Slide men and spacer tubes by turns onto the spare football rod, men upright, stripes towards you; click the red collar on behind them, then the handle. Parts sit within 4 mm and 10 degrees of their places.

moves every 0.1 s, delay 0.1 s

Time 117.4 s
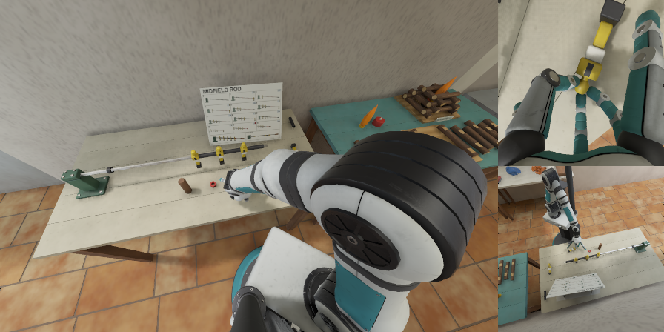C557 R496676328504594534485534407016t500483645i601467639m510514645r491512645l398467638e536535259

R512489502510470495500t500520487i496502502m489484488r511486489l505501503
R513490502509470495500t500522485m488482486r512484487l506502503
R512490502507472495500t500523484i500501500m487481485r513483486
R512491503506475495500i498501501
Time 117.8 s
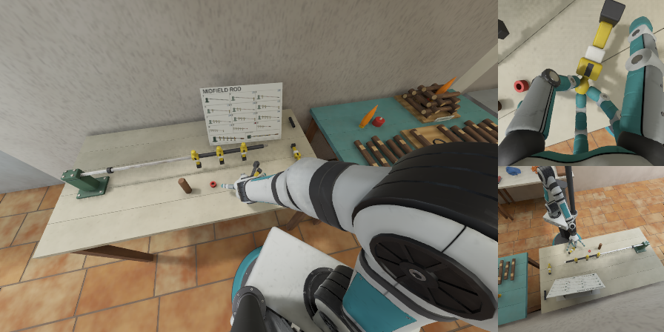C557 R501670330491588547531548418016t500484644i594470643m510514645r491512645l404469642e543532253

R511493504504479495500t500522485i496501502l504501502
R511493504504480495500i497500501
R511493504503480495500i498500501
R511493504503481495500i498500501
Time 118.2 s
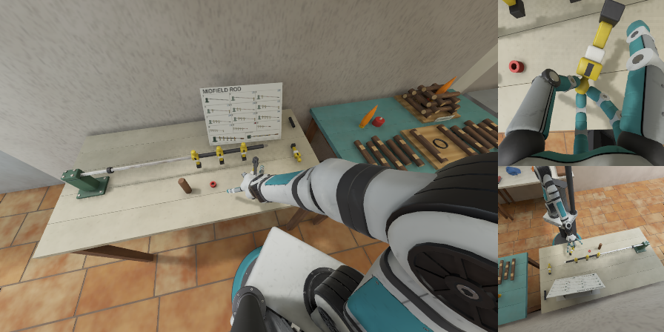C557 R505667332482585549559549436015t500484644i592470644m510514645r491512644l410471645e548530250

R511493505503481494500
R511494505502481493500
R511494506502481492500
R511494506502482491500
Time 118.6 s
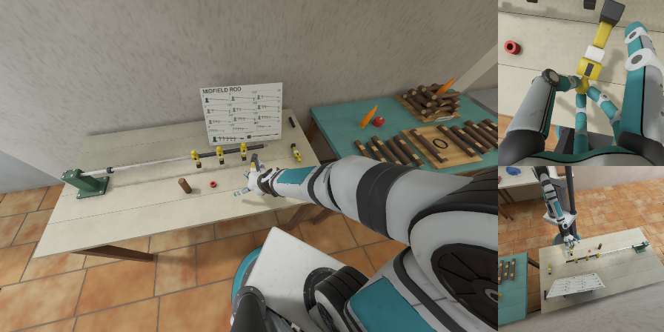C557 R509664334476586546579545458015t500484644i590470645m510514645r491512644l411471645e551530249

R511494506501481489500
R512493507501479487500
R513494509502478485500
R513493510502476482500
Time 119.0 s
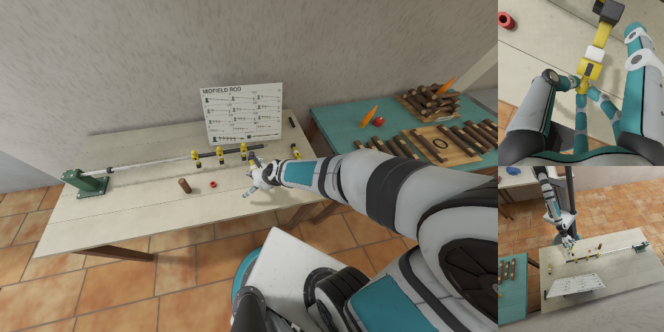C557 R514662336477589540593532484015t500484644i590470645m510514645r491512644l411471645e553530249

R514493510502474480500
R514493511502474479500
R512494511502475478500
R511494511503476477500
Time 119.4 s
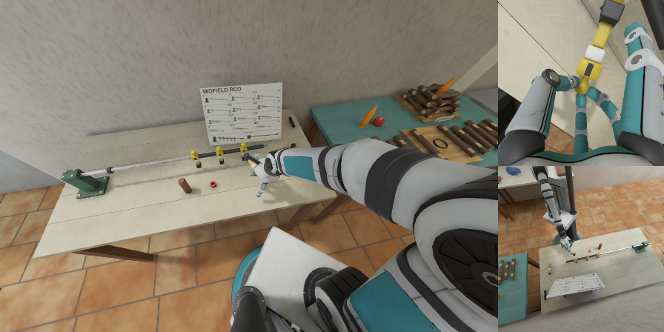C557 R519660341488593536598505521015t500484644i590470645m510514645r491512644l411471645e552530250

R511494510503477476500
R510494510503477475500
R510494511504478475500
R509495510504478475500
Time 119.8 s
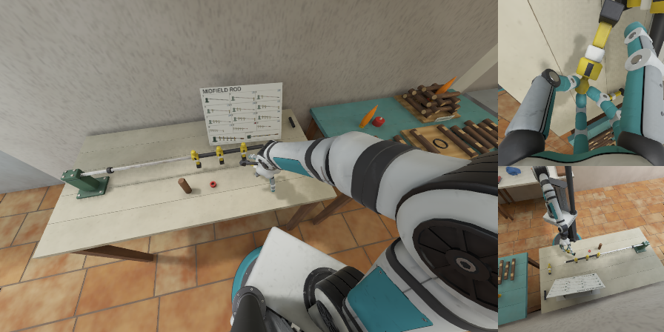C557 R524657346508592538580471553015t500484644i590470645m510514645r491512644l411471645e550531253

R509495510504478474500
R509495511505479474500
R508495511506479474500
R508496511506479474500
